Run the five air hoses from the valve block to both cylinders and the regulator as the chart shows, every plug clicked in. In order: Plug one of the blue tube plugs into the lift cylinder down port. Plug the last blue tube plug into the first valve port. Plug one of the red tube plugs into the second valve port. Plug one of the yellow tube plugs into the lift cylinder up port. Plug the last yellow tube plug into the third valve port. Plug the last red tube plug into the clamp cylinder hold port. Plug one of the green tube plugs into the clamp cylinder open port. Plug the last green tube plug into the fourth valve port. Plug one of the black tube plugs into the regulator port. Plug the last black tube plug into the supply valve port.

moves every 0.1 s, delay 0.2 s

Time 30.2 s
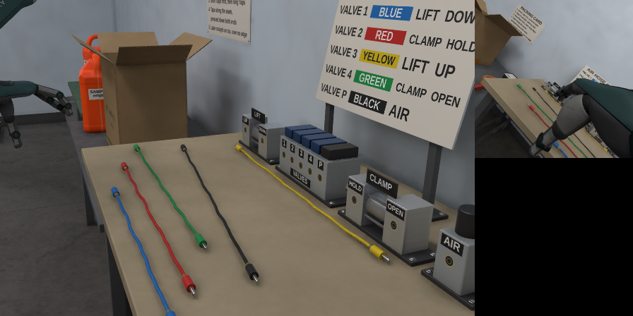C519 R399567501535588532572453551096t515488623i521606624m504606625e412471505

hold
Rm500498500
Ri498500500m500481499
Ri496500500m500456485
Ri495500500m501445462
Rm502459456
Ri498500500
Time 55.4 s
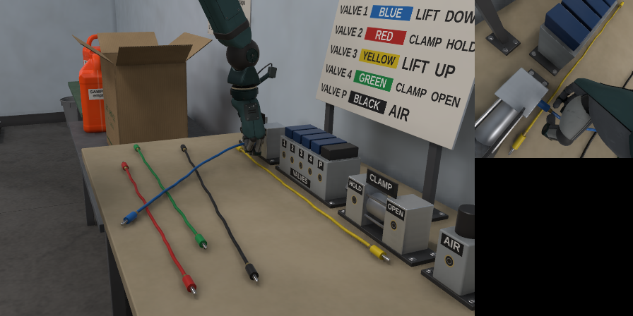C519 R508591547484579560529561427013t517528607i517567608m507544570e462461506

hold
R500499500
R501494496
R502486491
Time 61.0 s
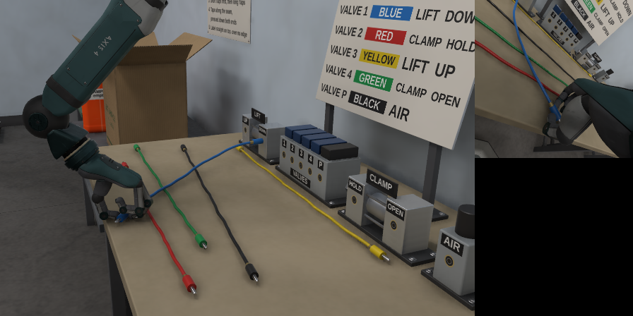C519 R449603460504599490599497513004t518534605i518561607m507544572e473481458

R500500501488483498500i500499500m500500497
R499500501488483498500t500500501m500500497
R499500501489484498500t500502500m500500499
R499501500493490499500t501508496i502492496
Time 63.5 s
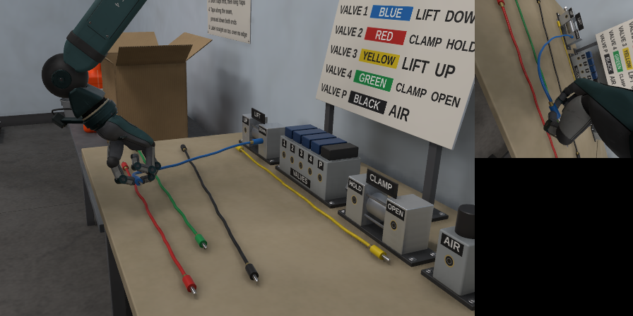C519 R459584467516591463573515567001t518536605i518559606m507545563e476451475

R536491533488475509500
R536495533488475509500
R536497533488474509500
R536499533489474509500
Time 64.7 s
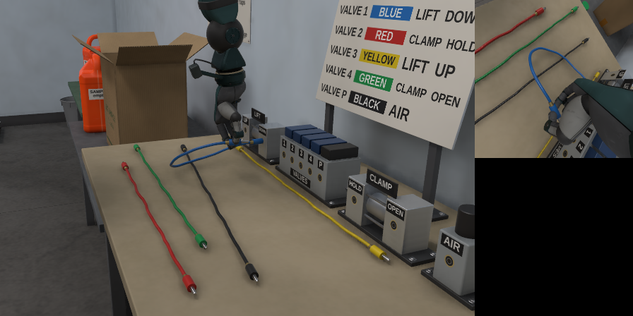C519 R506580506535579450467560573000t518537605i518559606m507545563e467443497

R527522518498489505500
R518521510499494502500
R511516506
R505509502500499500500
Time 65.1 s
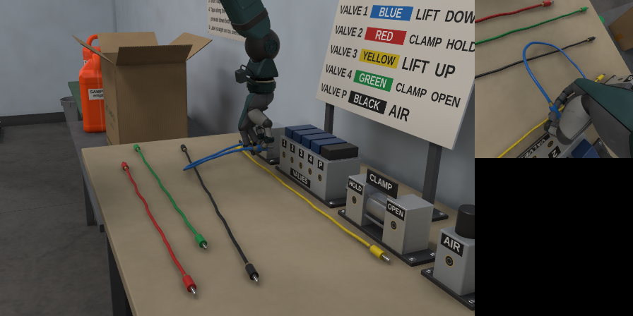C519 R519588516537580453448560561000t518537605i518559606m507545563e467463498

R502503501
hold
hold
hold
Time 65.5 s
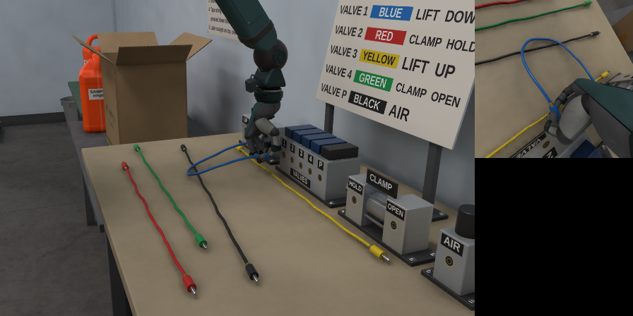C519 R521591517537580453447560560000t518537605i518559606m507545563e466468498

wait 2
R502500500500499500500
R504500500500497501500
R505500501
R505500501
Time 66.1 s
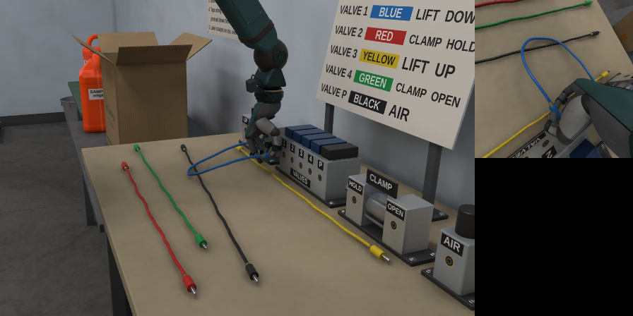C519 R522591517538580454446560559000t518537605i518559606m507545563e466469497

R505500502500500500500
R504500501
R504500501
R504500501
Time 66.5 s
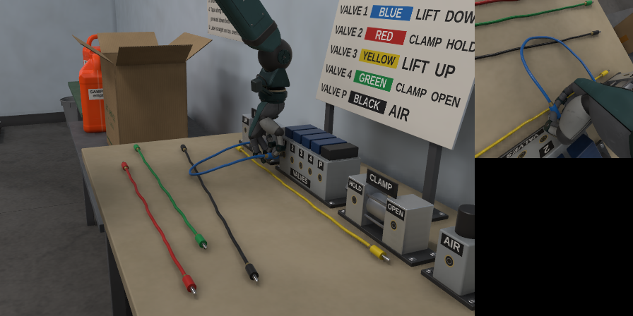C519 R523591518538580454445560558000t518537605i518559606m507545563e466471497

hold
hold
hold
hold
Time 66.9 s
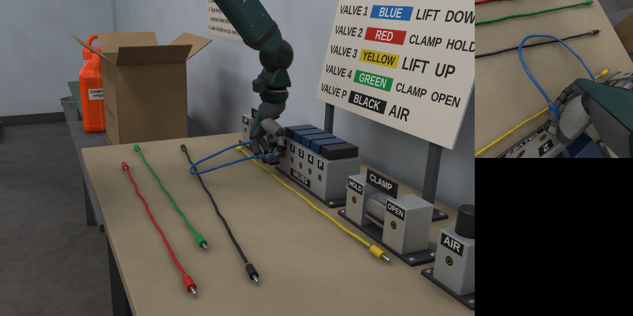C519 R524592518538580454445560558000t518537605i518559606m507545563e465472497

hold
R503499502
hold
R505499502
R507499503
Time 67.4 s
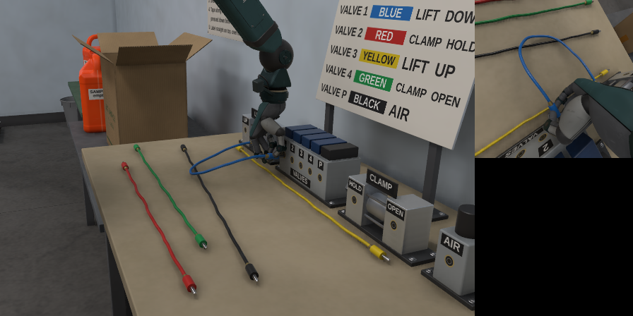C519 R524592518538580454445560558000t519537605i518559606m507545563e465473497

R510499504
R510499505
R509498504
R505499502t499512494i503486492
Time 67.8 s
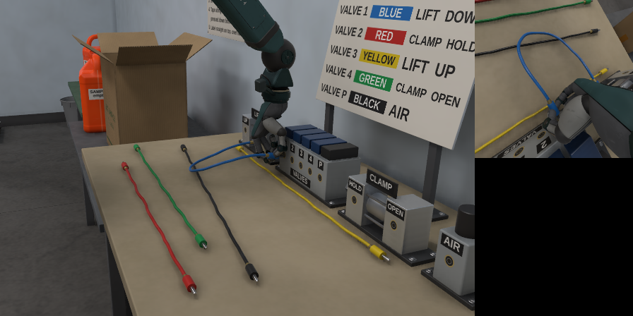C519 R526591519538580454445560558000t521538604i518559607m507545563e464477496

R502499500t500504498i501495498
R500500500t500499500i500501500
R500500500t500497500i500503500
R500500500500501500500t500497501
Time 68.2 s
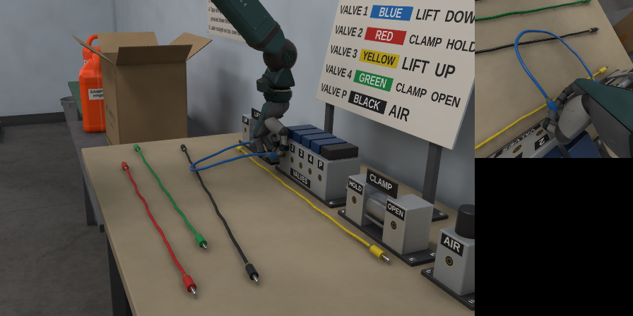C519 R526591519538580454445560558001t521537605i518561608m507545563e464476496

R497500499501505498500
R493500498503509495500t500498501
R492499498504512493500t499498500i500501500m500499503
R491499498504512493500t498497500m500500506
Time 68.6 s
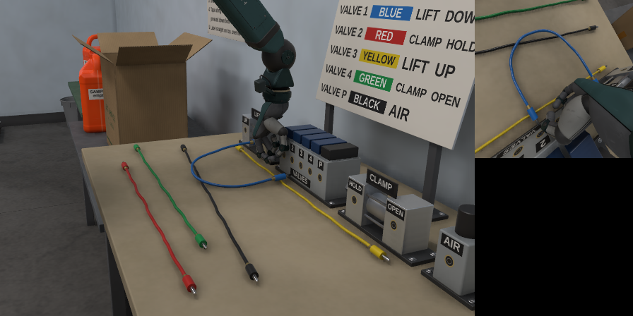C519 R525592519538580453451560563005t521534605i518563607m507545563e466472497

R491499498504512494500t497497500m500500506
R492499498504511495500t498498501m500500506
R495499498503508496500m500499505
Rt499499501m500499504
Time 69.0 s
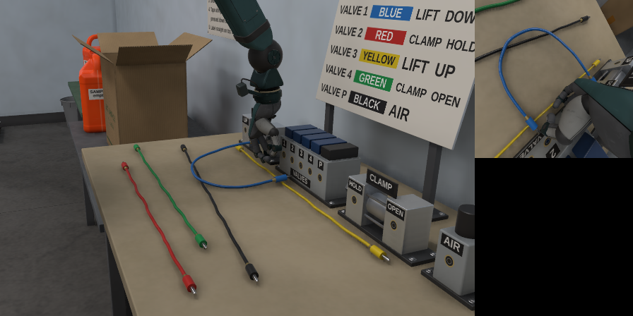C519 R521591518537579451468560573008t519531605i518563607m507544570e467462498

hold
Rt499505500i500495500m500500502
hold
Rt500504500i500495500
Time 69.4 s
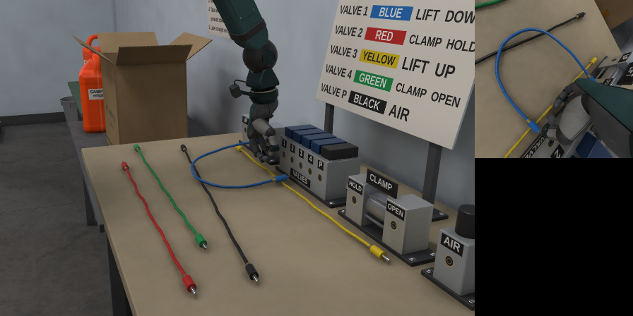C519 R521591517537579451471559575007t518531606i518563608m507543574e467461498

Rt500502500i500495500
Ri500495500
Rt500501500i501495500
Rt500502500i501495500
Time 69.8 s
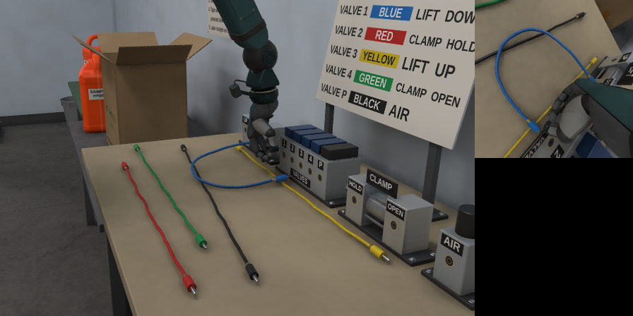C519 R521591517537579451471559575000t517536606i519556608m507543574e467461498

Rt500503500
Rt500503500
Rt500504500
Rt500504500
Rt500500499
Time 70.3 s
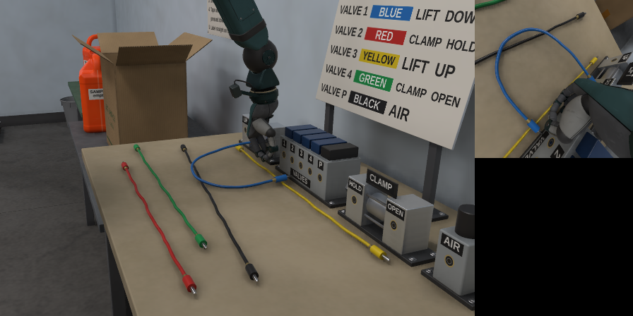C519 R521591517537579451471559575000t517539607i519552608m507544575e467461498

Rt500502498i500497498m500500498
R502500501m500500497
R505500502m500500497
R507499503t501502499m500500497
R508498503m500500497
R508498503
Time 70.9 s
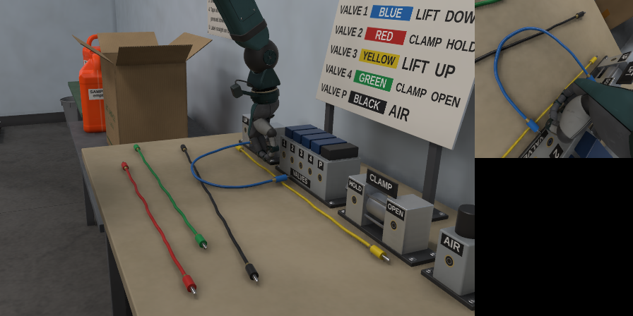C519 R522591518537579451471559575000t517540606i519551607m507544572e467462498

R507498503m500500498
R507498503
R506498503
Rt500501499
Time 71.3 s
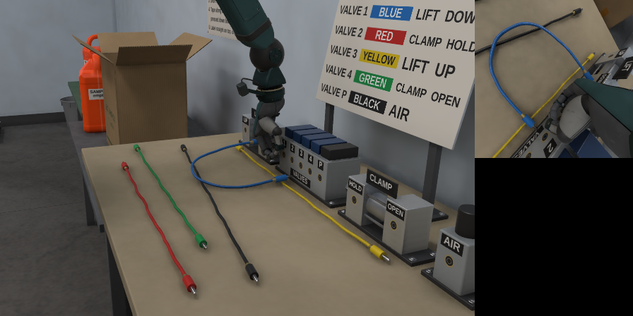C519 R525590519537579451471559575000t518539606i519551607m507544569e467465497

R501499501
R496501498
R490503495i500499499
R487503494
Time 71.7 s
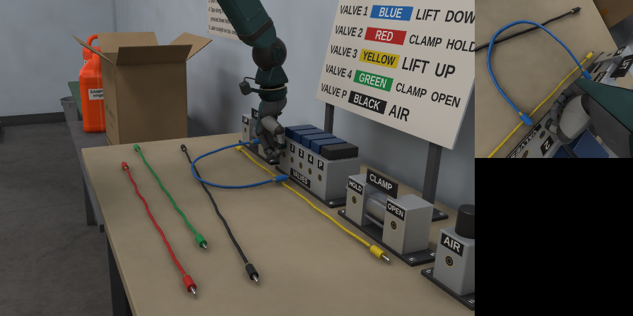C519 R526590520537579451471559575000t517539606i519551607m507544568e467464497

R489501496
R494501498
hold
hold
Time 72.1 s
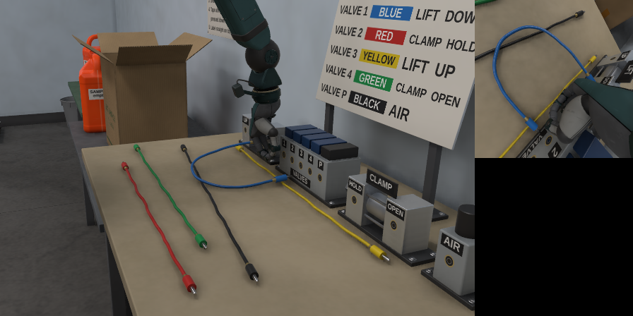C519 R521591518537579451471559575000t517539606i519551607m507544568e467461498

R499490500t500501500i500500499
R497480500t500495501i499507501m499500502
R493468502500499500500t500490501i498514501m499500505
R489460503t500488502i498515501m500500505
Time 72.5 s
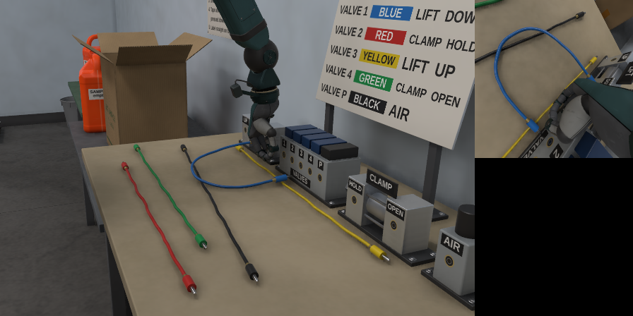C519 R521589518537579451471559575000t517539606i519552607m507544568e467457498

R486452504500503501500i499510500m500499503
R485453504501509502500t500496500m500500502
R489463505502519502500t500499499
R493476505503529503500i500499500
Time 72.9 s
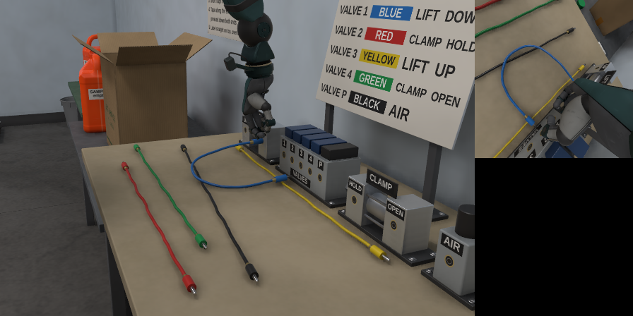C519 R516572519536580451473559576013t517527608i517567608m506543573e465438500

R497484504503534503500i500499500
R498487504503535503500
R498488504504534502500
R497489504504534502500
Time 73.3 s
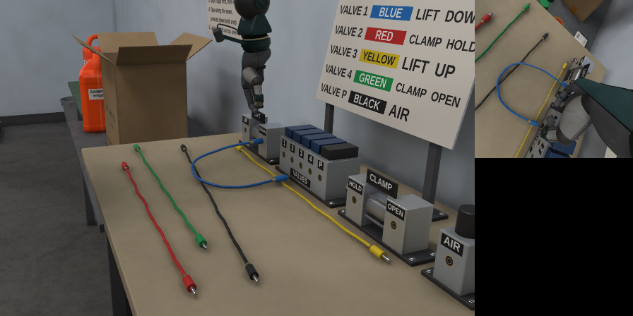C519 R513562521512583445503555584013t517527607i517567608m506543574e464431499

R497491504503534503500
R497492504503535503500
R497493504503535502500
R496493504503534502500
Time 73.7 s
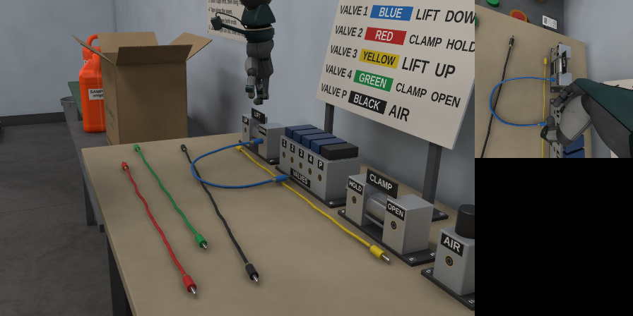C519 R510558523483585451541552575013t517527607i517567608m506543574e464428498

R496494505503534502500
R496495505503534502500
R495497505503534502500
R494498505503535502500
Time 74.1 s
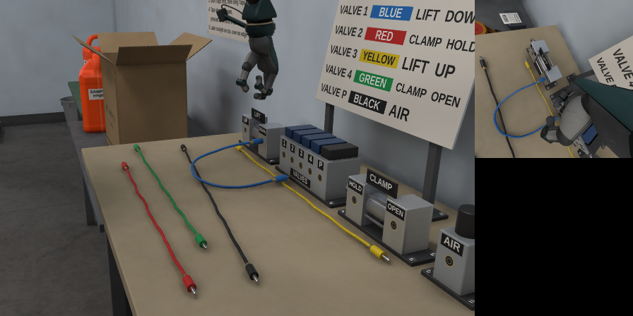C519 R508555525460586470570550550013t517527607i517567608m506543574e463426497

R494499506503535502500
R495499507503534502500
R495501506503534502500
R494502506503535502500
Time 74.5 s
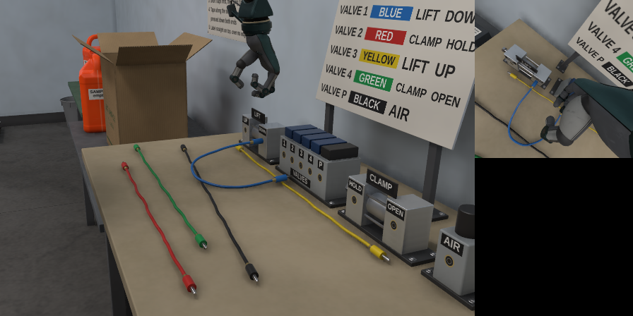C519 R505555529448586497585551513013t517527607i517567608m506543574e462424497

R493504506503535502500
R494505507503534502500
R494506507503534503500
R494508507503534503500
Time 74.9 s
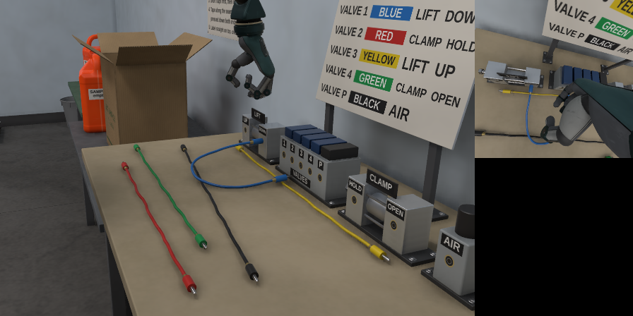C519 R503556532452583526580554474013t517527607i517567608m506543574e461423498

R495510507503534502500
R495512507503534502500
R495514508503535502500
R497518509503533502500
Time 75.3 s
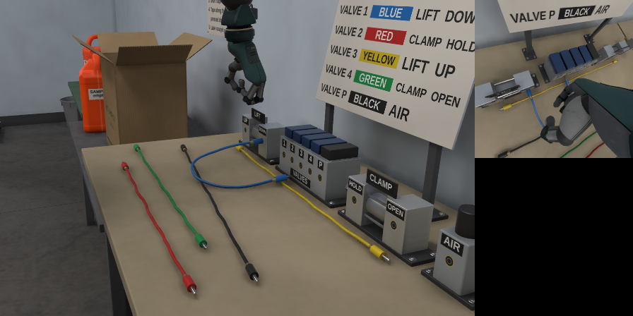C519 R501559536467580550557559443013t517527607i517567608m506543574e461425501

R501531512502523502500
R505543515501512501500
R507546515
R509540512
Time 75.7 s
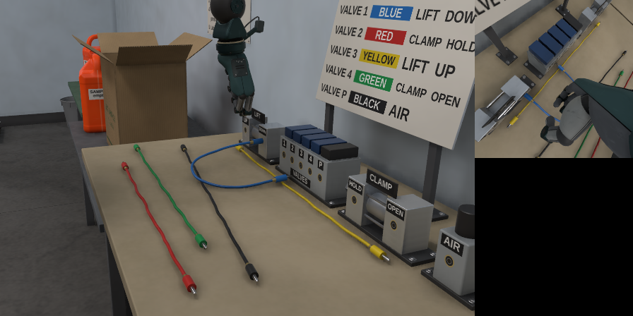C519 R501569541487578561530562427013t517527607i517567608m506543574e461436505

R510529508
R509519504
R506509502
hold
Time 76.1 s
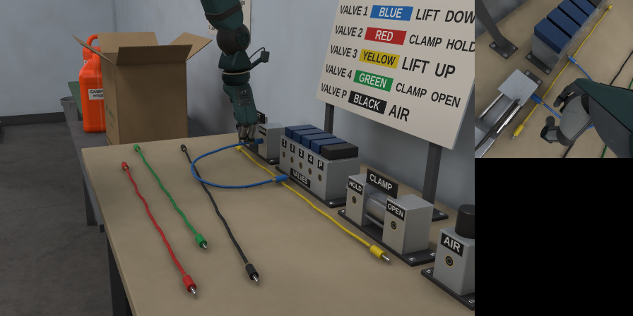C519 R505584546488578561528562427013t517527607i517567608m506543574e462451507

hold
hold
R501507500
R501515500
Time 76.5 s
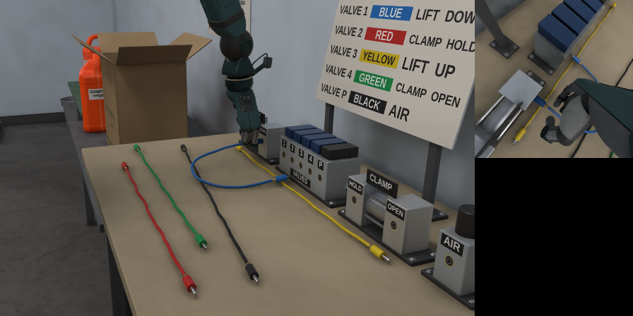C519 R506586546488578562529562427013t517527607i517567608m506543574e462452507

R500519500
R500518499
R500516499
R500514500t500505500i500495500
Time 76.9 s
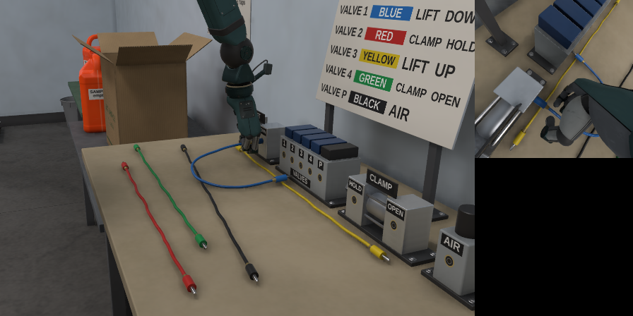C519 R506591546488578562529562427013t517527607i517567608m506543574e462459507

R500508500
Ri500495500
R500500499t500502500i501495500
Ri501495500
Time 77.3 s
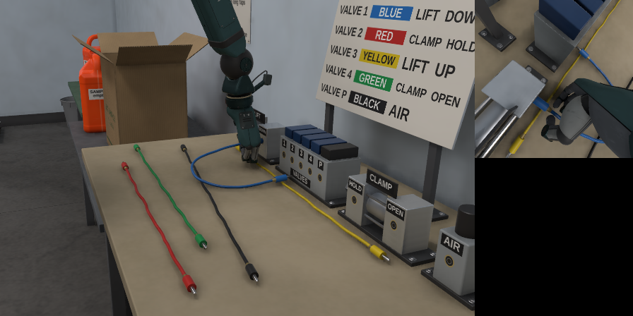C519 R506596546488578562529562427007t517531607i518563608m506543574e461463506

R500500500t500502500i501495500
Rt500503500i500495500
Rt500504500i500495500
Ri500495500
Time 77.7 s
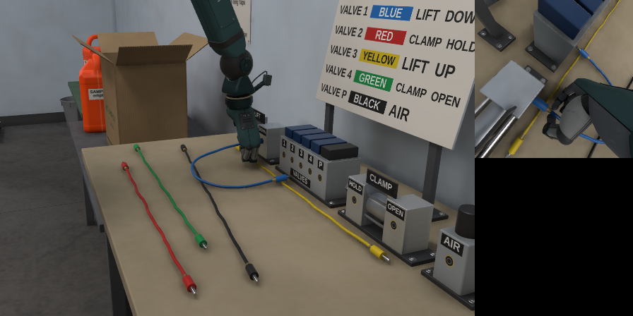C519 R506596546488578562529562427002t517533607i519557608m506543574e461463506

Rt500503499
Rt500503499
Rt500503500i501495498
Rt500504500
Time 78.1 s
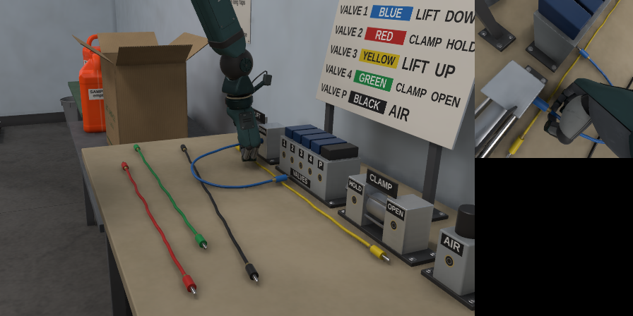C519 R506596546488578562529562427000t517538606i519551608m506543574e461463506

Rt500504500
Rt500505500
Rt500505499
R499500499t500506499
R493497497
R485494494t501506498
R476490490500498500500t501502498i500499498
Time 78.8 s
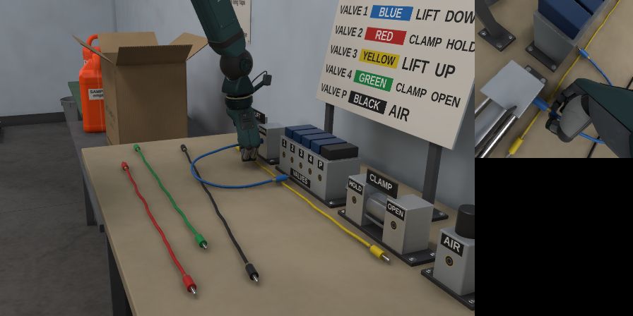C519 R505596546488578562529562427000t517541608i519551609m506544574e462462507

R470485487500496499500t501504497i501496497m500500499
R469473484501492497500t501505497m500500497
R472462482502488495500
R482452482502485493500m500500497
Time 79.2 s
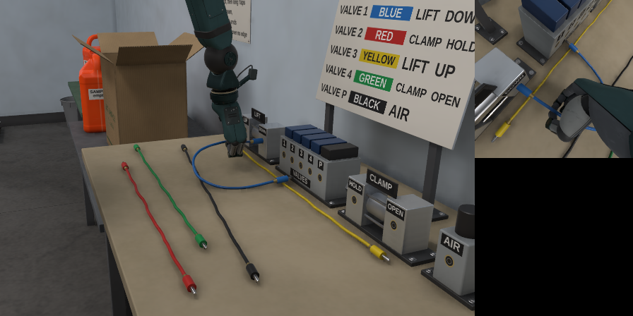C519 R494589541486578562534562429000t517541608i520551608m506544573e461449508

R493449482502485492500m500500497
R504452476501485491500m500500497
R510459468500486490500m500500497
R514470458499488489500m500500497
